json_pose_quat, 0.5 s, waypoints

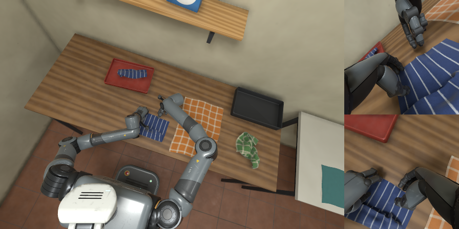R 577 -28 58, -64 29 -71, 74 3 -67, 30, tips 17 23 123, 26 70 124, 6 70 125, -13 40 67. L 540 71 16, 0 -1 -100, -100 3 0, 48, tips 17 -15 124, 26 -79 124, 6 -79 124, -13 -40 67. Base. Camera 201 -104 1146, 35 0 -94, 30 -95 11
{"right": {"position": [0.577, -0.028, 0.058], "rotation": [0.351, -0.681, -0.625, 0.151], "gripper": 0.030, "thumb": [0.017, 0.023, 0.123], "index": [0.026, 0.070, 0.124], "middle": [0.006, 0.070, 0.125], "ring": [-0.013, 0.040, 0.067]}, "left": {"position": [0.540, 0.071, 0.016], "rotation": [0.003, 0.696, -0.718, 0.006], "gripper": 0.048, "thumb": [0.017, -0.015, 0.124], "index": [0.026, -0.079, 0.124], "middle": [0.006, -0.079, 0.124], "ring": [-0.013, -0.040, 0.067]}, "base": [0.000, 0.000, 0.000]}

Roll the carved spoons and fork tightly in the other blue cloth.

{"right": {"position": [0.577, -0.028, 0.057], "thumb": [0.017, 0.024, 0.123], "index": [0.025, 0.070, 0.124], "ring": [-0.013, 0.040, 0.066]}, "left": {"position": [0.534, 0.072, 0.014], "rotation": [0.004, 0.696, -0.718, 0.005], "gripper": 0.036, "thumb": [0.017, -0.021, 0.124], "index": [0.026, -0.073, 0.124], "middle": [0.006, -0.072, 0.124]}}
